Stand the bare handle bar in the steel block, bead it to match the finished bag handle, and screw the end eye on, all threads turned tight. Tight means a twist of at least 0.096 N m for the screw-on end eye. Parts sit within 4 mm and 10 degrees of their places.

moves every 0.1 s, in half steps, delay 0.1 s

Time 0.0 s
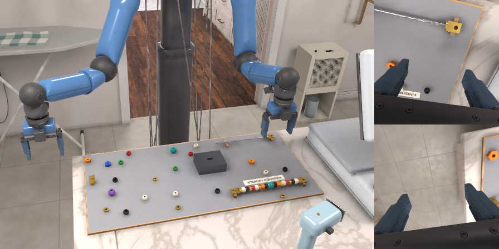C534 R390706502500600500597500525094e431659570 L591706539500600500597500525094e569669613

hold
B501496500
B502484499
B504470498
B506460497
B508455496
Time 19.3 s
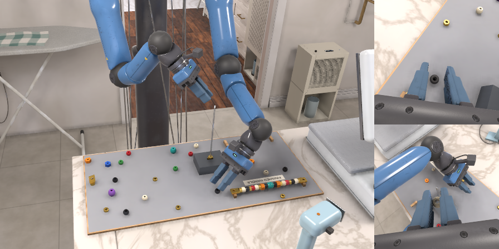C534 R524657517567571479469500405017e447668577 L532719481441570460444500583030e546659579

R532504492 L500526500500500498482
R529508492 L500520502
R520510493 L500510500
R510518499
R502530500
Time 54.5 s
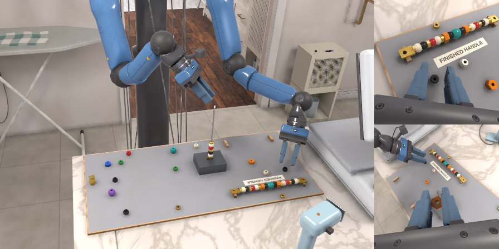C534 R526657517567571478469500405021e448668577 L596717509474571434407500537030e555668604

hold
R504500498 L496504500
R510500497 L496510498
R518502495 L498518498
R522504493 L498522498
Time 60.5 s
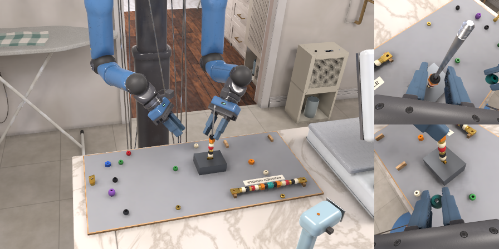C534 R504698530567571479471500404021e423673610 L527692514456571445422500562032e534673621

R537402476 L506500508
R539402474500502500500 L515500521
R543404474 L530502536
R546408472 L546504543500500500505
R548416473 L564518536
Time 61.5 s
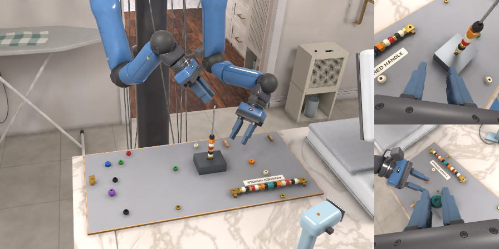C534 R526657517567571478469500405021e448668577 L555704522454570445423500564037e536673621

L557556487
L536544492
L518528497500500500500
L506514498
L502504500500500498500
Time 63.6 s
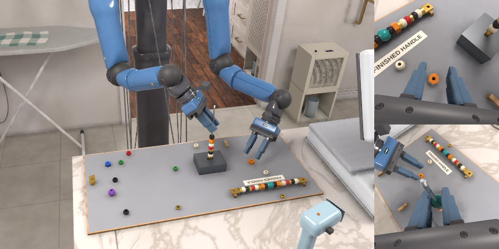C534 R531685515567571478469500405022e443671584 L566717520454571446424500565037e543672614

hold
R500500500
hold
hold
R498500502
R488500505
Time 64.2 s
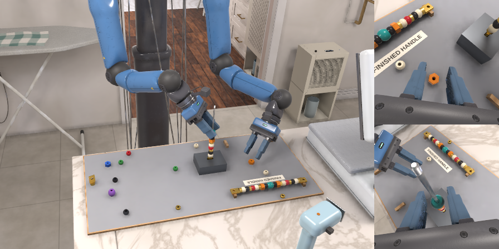C534 R531689515567571478469500405037e442671585 L566717519454571446424500565037e543672613

R476498507
R457500510
R440502507500500500495
R427510486500502500500
R422518460
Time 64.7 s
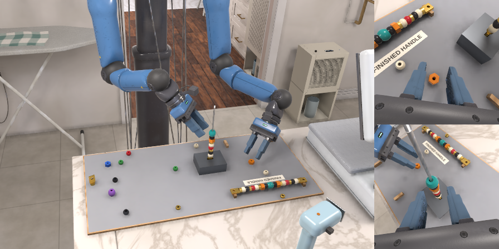C534 R520689516567571478469500405037e437672590 L566717520454571446424500565037e543672613

R423524440
R426528428500502500500
R428528424
R430528424500504500500
R430528424
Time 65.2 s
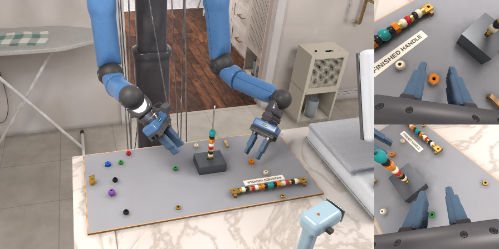C534 R499696498567571477468500405032e434672586 L566717519454571446424500565037e543672614

R430528422
R430530422
R432532422500504502500
R434532422
R434534422
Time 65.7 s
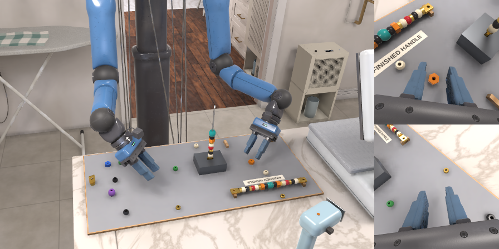C534 R480705476567571476466501406032e432668572 L566717519454571446424500565037e543672614

R436536424498502500500
R442536431498504500500
R453532447
R468528464
R485518481
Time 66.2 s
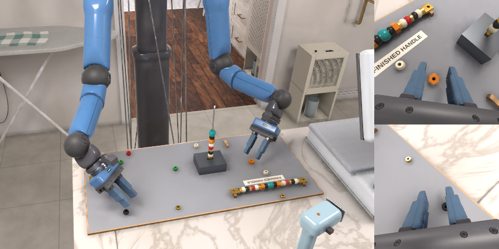C534 R464715458567570475464500407032e427660553 L566717519454571446424500565037e543672614

R496508494
hold
hold
hold
hold
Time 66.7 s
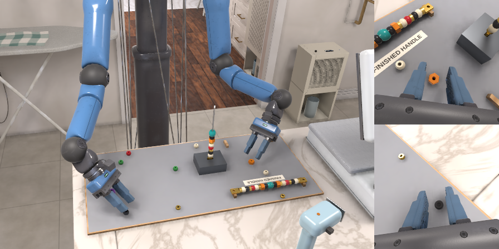C534 R463717457566571474464500407032e426657550 L566717520454571446424500565037e543672614

R500510502
R500520502
R500526500502502500500
R500528500502502500480
R500520500
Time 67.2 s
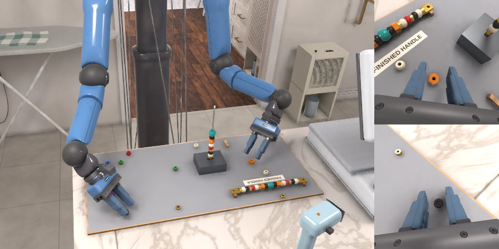C534 R463722457566571475463501407032e426657549 L566717519454571446424500565037e543672613

R500510500
hold
hold
hold
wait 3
R502488502
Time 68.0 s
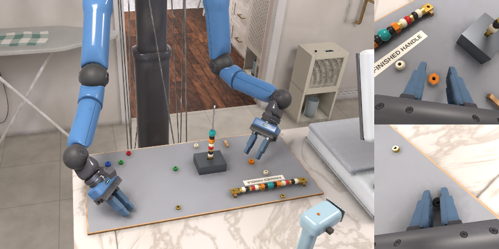C534 R463724457566571474463501407018e427656547 L566717519454571446424500565037e543672613

R506472508
R517450521
R532432536500498500500
R543426548
R551426557
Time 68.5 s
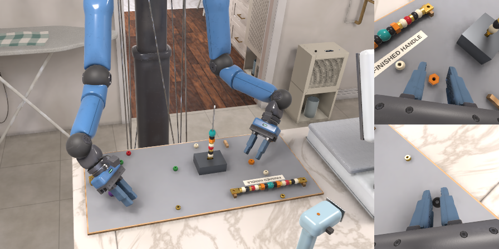C534 R467714461565571475463500407018e428661556 L566717519454571446424500565037e543672613

R557428561500498498500
R559430561500496498500
R561432563
R561434563
R561436565
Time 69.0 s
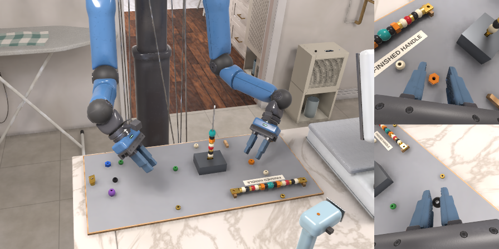C534 R482694478566571475465500406018e432668570 L566717519454571446424500565037e543672613

R563438565500496500500
R565440566
R565440564
R567442564502498498500
R567442564
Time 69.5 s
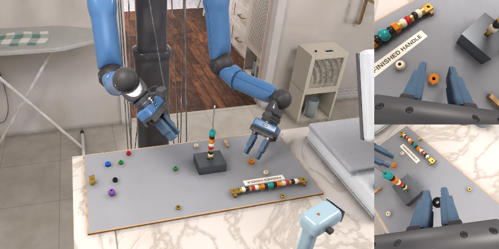C534 R499676496566571476466500406018e436670578 L566717520454571446424500565037e543672613

R567442564500498500500
R569444560500496500500
R567450554
R564458546
R551470529
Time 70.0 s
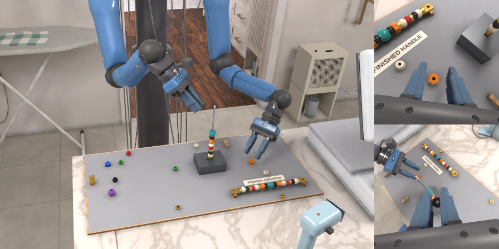C534 R518661513566571477468500405018e444669578 L566717520454571446424500565037e543672613

R533484514
R516494505
R504498500
hold
hold
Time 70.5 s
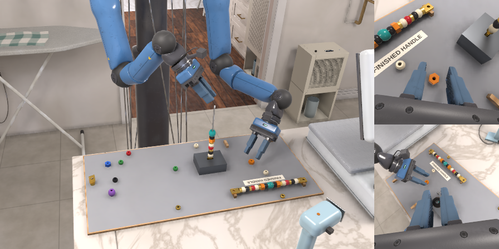C534 R526657517567571478468500405018e449667576 L566717519454571446424500565037e543672613

R508502496 L500510500
R518504493 L500520498
R523508491 L498526498
R520512493 L498528498500500500477
R512520497 L500520498
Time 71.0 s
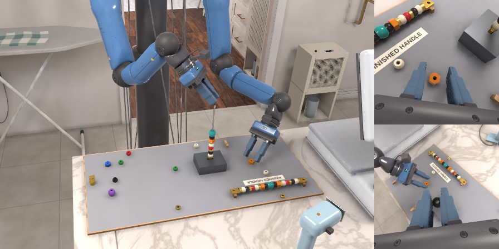C534 R530658516567571478468500405018e450667575 L566721519454571446424500565037e544672613

R504532498 L500510500
R500558500
R498580500
R498586500
R498576500500500500515
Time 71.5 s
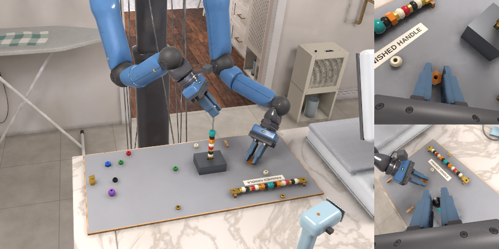C534 R531671515567571478468500405018e446669580 L566724519454571446424500565019e544671613

R500552502
R500528500 L500498500
R500512500 L498486500
L496470502498502500500
L488444503
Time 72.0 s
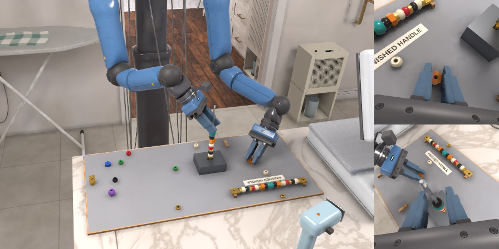C534 R531684515567571478468501405033e443670584 L566722519454571446424500565019e544672613

L478422503500502500500
L468408504
R498498502 L462402506500504502500
R488498505 L456400506500504502500
R476500507 L452400503500504500500
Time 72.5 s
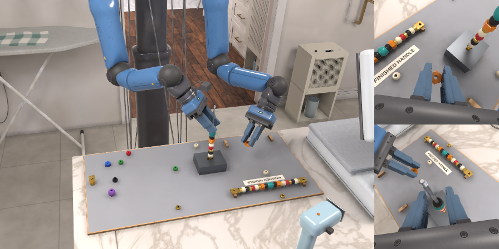C534 R531684515567571478468500405033e443670584 L559701520454571447425501566019e541672616

R458502508 L450402503500504500500
R444506505 L448404503500504502500
R441518477 L444406501500504502500
R449532445500498498500 L442408499500504502500
R460540422 L442416495500504502500
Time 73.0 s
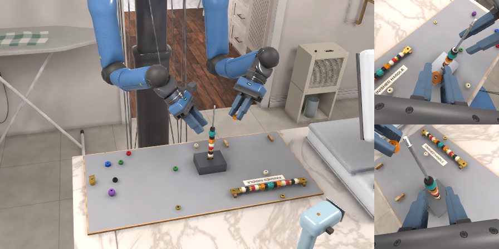C534 R519686514567571478468500405033e437672588 L545674521452571448427501568019e540672613

R469544410498498500500 L445428489
R471548406 L455450486
R473548406500498502500 L469472486500502500500
R475548409 L482486491
R477548411
